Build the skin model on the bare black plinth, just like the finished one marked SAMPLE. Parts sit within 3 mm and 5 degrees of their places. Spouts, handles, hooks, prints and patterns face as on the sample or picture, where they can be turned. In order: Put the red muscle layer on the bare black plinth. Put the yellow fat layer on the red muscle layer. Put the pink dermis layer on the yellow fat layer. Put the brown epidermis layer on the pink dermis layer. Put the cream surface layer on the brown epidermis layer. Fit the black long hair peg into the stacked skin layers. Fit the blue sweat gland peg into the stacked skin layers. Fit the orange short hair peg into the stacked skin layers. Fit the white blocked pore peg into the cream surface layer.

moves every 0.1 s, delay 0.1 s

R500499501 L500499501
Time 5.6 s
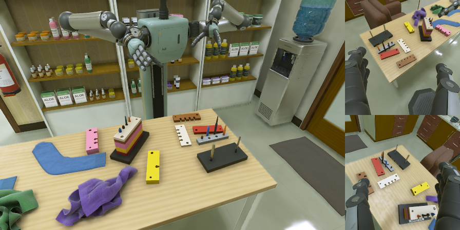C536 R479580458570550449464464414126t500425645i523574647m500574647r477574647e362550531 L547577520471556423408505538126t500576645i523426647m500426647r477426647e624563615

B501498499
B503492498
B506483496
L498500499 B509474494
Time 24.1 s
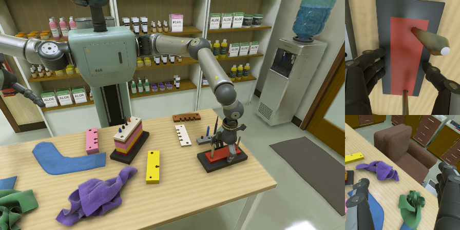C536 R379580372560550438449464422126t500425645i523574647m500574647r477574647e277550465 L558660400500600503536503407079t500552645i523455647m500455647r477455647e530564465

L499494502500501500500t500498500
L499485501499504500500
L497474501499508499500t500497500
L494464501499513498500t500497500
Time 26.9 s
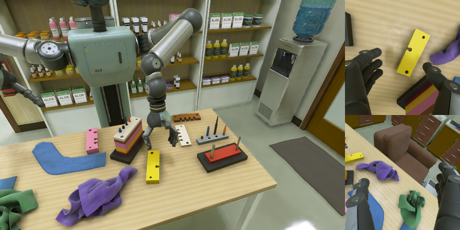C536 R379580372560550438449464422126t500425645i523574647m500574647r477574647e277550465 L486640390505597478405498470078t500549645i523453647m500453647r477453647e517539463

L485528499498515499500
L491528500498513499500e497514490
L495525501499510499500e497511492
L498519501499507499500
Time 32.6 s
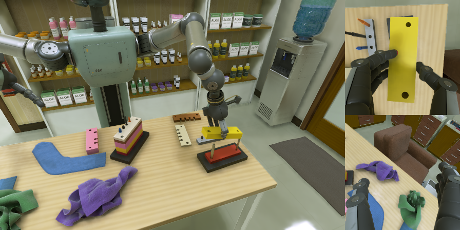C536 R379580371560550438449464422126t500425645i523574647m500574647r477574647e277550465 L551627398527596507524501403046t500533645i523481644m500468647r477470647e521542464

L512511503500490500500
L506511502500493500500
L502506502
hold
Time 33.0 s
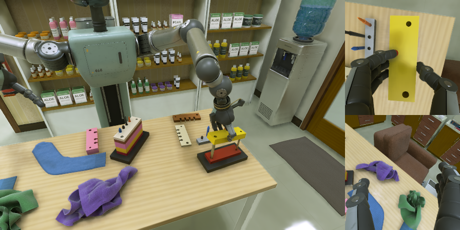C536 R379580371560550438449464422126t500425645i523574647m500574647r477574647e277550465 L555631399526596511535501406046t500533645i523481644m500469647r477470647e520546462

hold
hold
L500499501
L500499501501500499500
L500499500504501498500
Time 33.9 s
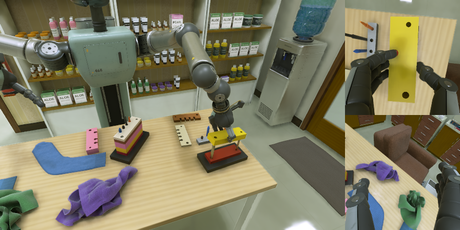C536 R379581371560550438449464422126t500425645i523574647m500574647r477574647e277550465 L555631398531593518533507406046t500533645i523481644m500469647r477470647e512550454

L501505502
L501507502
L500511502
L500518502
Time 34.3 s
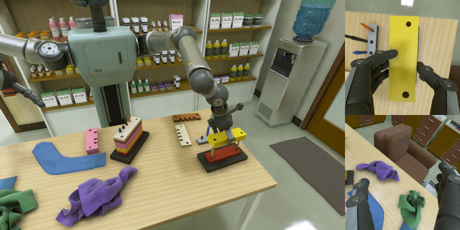C536 R379580372560550438449464422126t500425645i523574647m500574647r477574647e277550465 L555634398532593519532508406046t500533645i523481644m500469647r477470647e512552453

L500524501500500500500
L500528501
L500527502
L500525502
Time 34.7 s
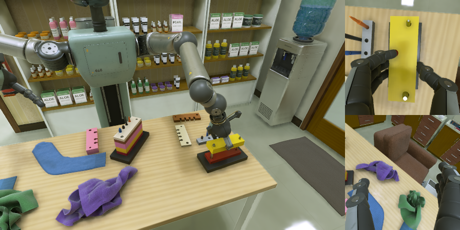C536 R379580371560550438449464422126t500425645i523574647m500574647r477574647e277550465 L555645398533592520532509406046t500533645i523481644m500469647r477470647e514558452

L500520502
L500513501
L500507501
hold
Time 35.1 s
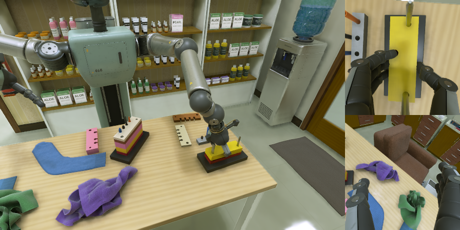C536 R379580371560550438449464422126t500425645i523574647m500574647r477574647e277550465 L555653398532593520532509406046t500533645i523481644m500469647r477470647e514562452

hold
L500500502
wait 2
Lt500492499m500507499r500506499
Lt500501500m500501500r500501500
Li500499500m500499500r500499500
hold
Lt500501500i500498500m500499500r500499500
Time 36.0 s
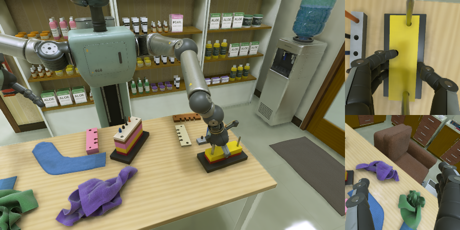C536 R379580371560550438449464422126t500425645i523574647m500574647r477574647e277550465 L555654398532593519532508406051t500535645i523480644m500467647r477468647e514562452

Li500497500m500499500r500499500
Lt500505500i500493501m500495500r500495500
Lt500509500i500482502m500491500r500491500
Lt500511500i500473502m500490500r500489500
Lt500512500i500467501m500489500r500489500
Lt500508500i500471499m500493500
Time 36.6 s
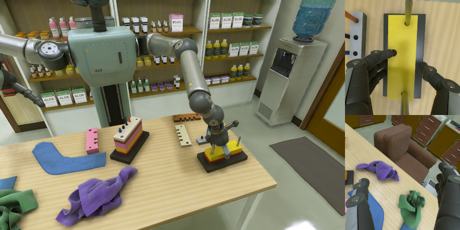C536 R379581371560550438449464422126t500425645i523574647m500574647r477574647e277550465 L555654398533593520532509406068t500544645i523462646m500458647r477459647e514562452

Lt500504500i500493500
Lt500501500i500505501
Li500508501
L500494501
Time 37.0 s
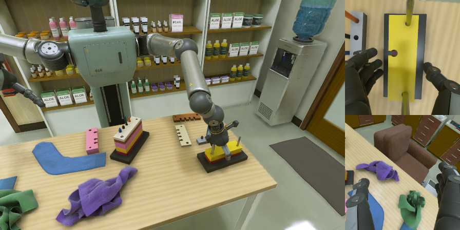C536 R379580372560550438449464422126t500425645i523574647m500574647r477574647e277550465 L555654398532593519532508406078t500549645i523449646m500453647r477454647e514562452

L499484502
L497471502500499500500
L493458503499498500500
L485452504499496500500e492469505
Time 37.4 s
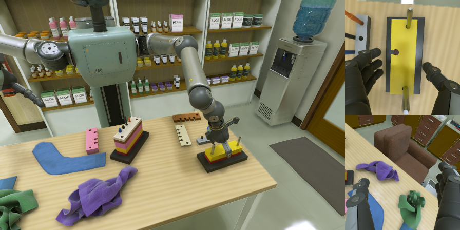C536 R379580371560550438449464422126t500425645i523574647m500574647r477574647e277550465 L554645398532593520533508406078t500549645i523452646m500453647r477454647e514555454

L477453506498493500500e489466505
L468459507498490501500e485465506
L461466508497488501500e485466507
L455475509497487501500e487472507
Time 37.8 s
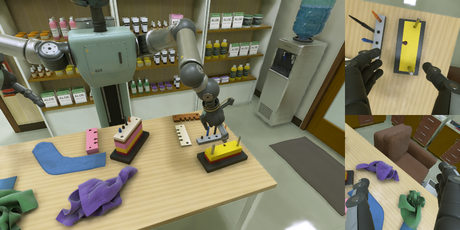C536 R379580372560550438449464422126t500425645i523574647m500574647r477574647e277550465 L542626400530593520544505411078t500549645i523452646m500453647r477454647e509539458

L451483509496486501500e488476507
L449490510496485502500e486477507
L448495510496484502500e484478507
L448497510496484502500e487482506
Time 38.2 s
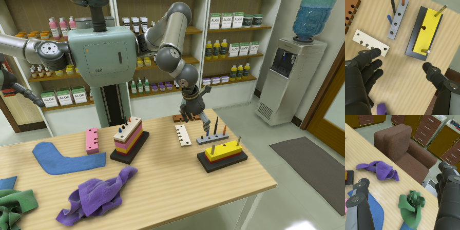C536 R379581371560550438449464422126t500425645i523574647m500574647r477574647e277550465 L520619404524595520563501422078t500549645i523452646m500453647r477454647e504527462

L446498511496484502500e489485506
L447498511496484502500e493491505
L448498510495485501500e496496502
L448499509495485501500e494494502
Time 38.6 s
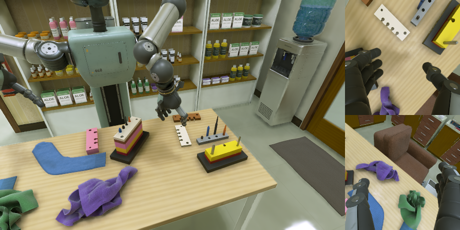C536 R379581372560550438449464422126t500425645i523574647m500574647r477574647e277550465 L497618409518596519579497439078t500549645i523452646m500453647r477454647e501523465

L447498510496484502500e493495500
L448498511496484502500e495499498
L447498510496484502500e495501496
L448498510495484502500e489497497
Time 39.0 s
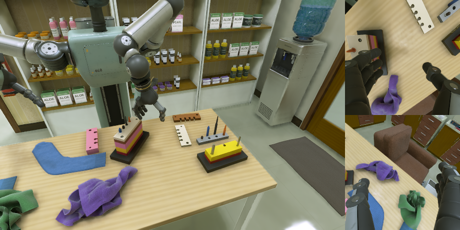C536 R379581372560550438449464422126t500425645i523574647m500574647r477574647e277550465 L473618413513598516591495459078t500549645i523452646m500453647r477454647e498521464

L448498510495484502500e487497496
L447498511496484502500e488502493
L448498510496484502500
L448498510496484502500
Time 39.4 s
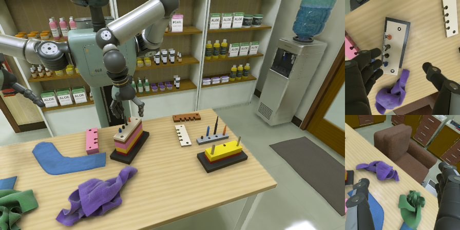C536 R379580372560550438449464422126t500425645i523574647m500574647r477574647e277550465 L449617417508599512598495483078t500549645i523452646m500453647r477454647e492521462

L447499511496485502500
L449501510496485501500
L451504510496485501500
L454510509496486502500e476509486
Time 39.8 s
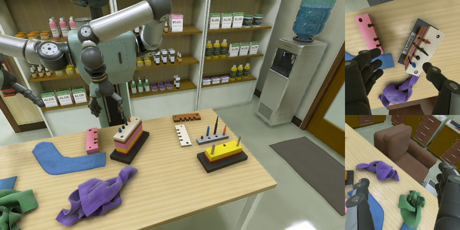C536 R379580371560550438449464422126t500425645i523574647m500574647r477574647e277550465 L426618421504600507600495506078t500549645i523452646m500453647r477454647e483524456

L458516509496487502500
L464522508497489501500
L470527506498491501500
L476530505498493501500
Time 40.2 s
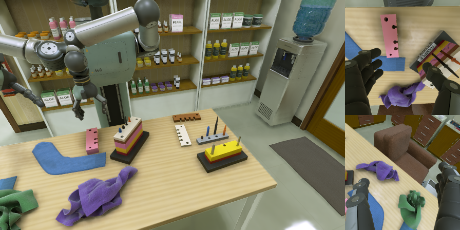C536 R379581372560550438449464422126t500425645i523574647m500574647r477574647e277550464 L408626425502600503597497524078t500549645i523452646m500453647r477454647e472531450

L483532504498495501500
L489533504498497501500
L493533503499498501500
L496532502
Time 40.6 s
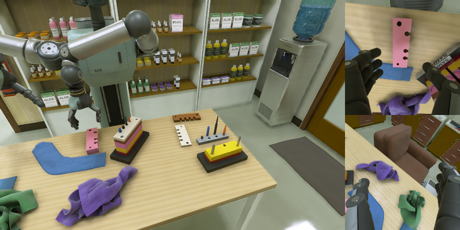C536 R379581371560550438449464422126t500425645i523574647m500574647r477574647e277550464 L401641426501600501595499531078t500549645i523452646m500453647r477454647e466540444

L498532501499499500500
L499527501
L500520501
L501512502
